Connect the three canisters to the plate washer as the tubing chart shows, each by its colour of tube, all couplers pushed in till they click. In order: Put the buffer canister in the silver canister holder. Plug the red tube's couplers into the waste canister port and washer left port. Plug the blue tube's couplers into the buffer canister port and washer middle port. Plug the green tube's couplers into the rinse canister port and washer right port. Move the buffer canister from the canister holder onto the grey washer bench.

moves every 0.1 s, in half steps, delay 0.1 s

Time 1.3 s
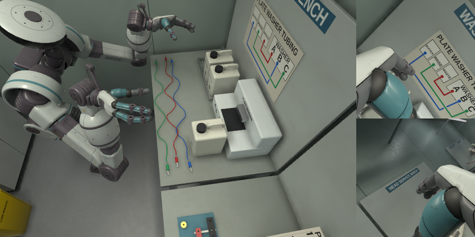C556 R476636361599510512514468406119t521486652i530630654m506630655e421751349 L510656489575518436437488423119t521513652i530370654m506370654e431746553

hold
R500502500 L500502500
Re488502501 Le492498501
R500500500e482502503 Le486496503
R500496500e482498503 L500498500e486492505
Re488500503 L500500500e490496503
R502500500
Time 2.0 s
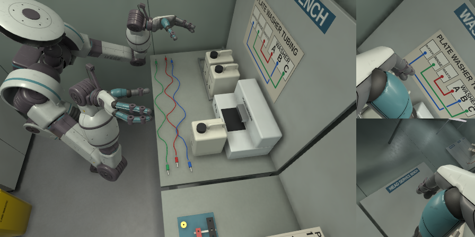C556 R476636361599509512514468406119t521486652i530630654m506630655e419751349 L510656489575518436437488423119t521513652i530370654m506370654e429745553

hold
hold
hold
hold
R498494500e509500521 L498494500e501506478
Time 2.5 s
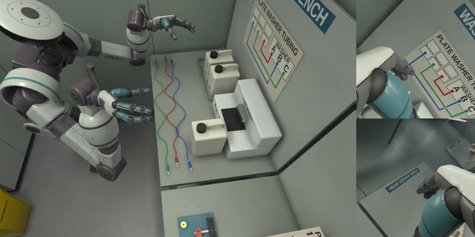C556 R477636361599510512514468406119t521486652i530630654m506630655e418751349 L510656489575518436437488423119t521513652i530370654m506370654e428745553

R498482500e522498560 L498482502e504512442
R498466500e530486590 L498466500e506506414
R498450500500500498500e532468598 L500450500e504490406
R496438500e532452594 L498438502500498498500e506474406
R496438500e528446584 L498438500e506466416
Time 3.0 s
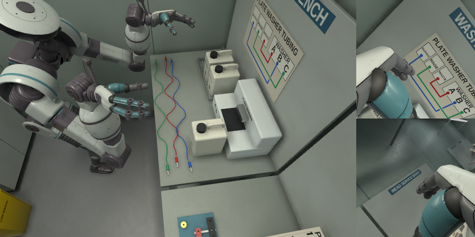C556 R476627361599509512515468406119t521486652i530630654m506630655e424748364 L509648489574518435436489424119t521513652i530370654m506370654e429745539

R498446500e517450569 L498446500e499466432
R500454500e504456556 L500454500e492466445
R500454500e500456556 L500454500e490464447
R498454502e498454558 L500454500e488462445
R498456500e494456560 L500458500e484462447
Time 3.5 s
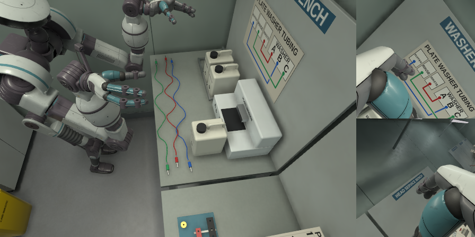C556 R476614361599509512515468406119t521486652i530630654m506630655e428735381 L509634489575517436436489424119t521514652i530370654m506370654e429735522

R502460500e490456565 L500462500e480464443
R504468500e483460573 L502470500e474466434
R506480500e473470576 L504484500500500502500e464474431
R508500499500502502500e477486569 L506504500500498504500e470490434
Re491496544 L504510498e485500457
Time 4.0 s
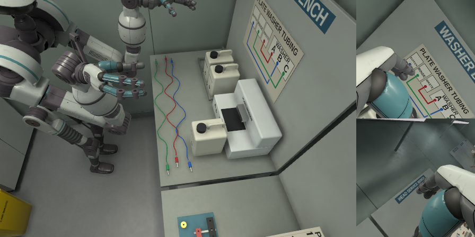C556 R476606361599509512515468406119t521486652i530630654m506630655e424724398 L509626489574518435436489424119t521514652i530370654m506370654e423727507

R504508500 Le497506482
hold
hold
hold
B500499500
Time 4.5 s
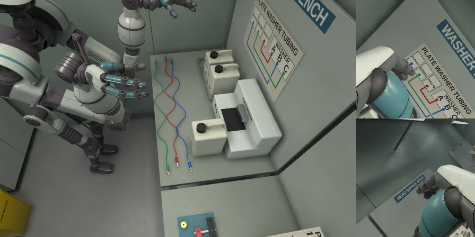C556 R477607361599510512514468406119t521486652i530630654m506630655e423724404 L510628489575518436437488423119t521514652i530370654m506370654e421727501

B502496500
B505492500
B508487500
B511482500
B514477500
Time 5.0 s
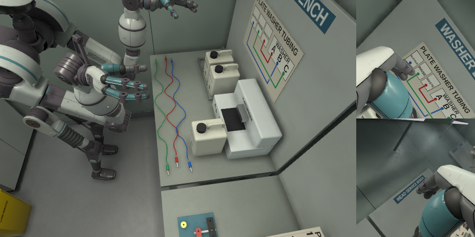C556 R479607358599509512514468406119t521486652i530630654m506630655e425724401 L512627485575518436437488423119t521514652i530370654m506370654e423727498

B516473500
B518470501
B519467501
B521464500
B522462500
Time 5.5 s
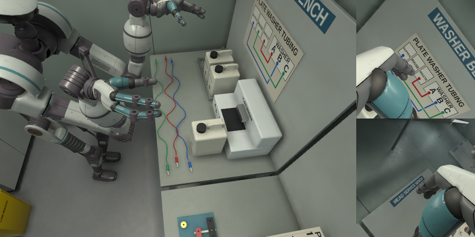C556 R488607343599509512514468406119t521486652i530630654m506630655e433724387 L520627471575518436437488423119t521514652i530370654m506370654e431727485

B524461500
B524460501
B524460500
B524460501
B523461500
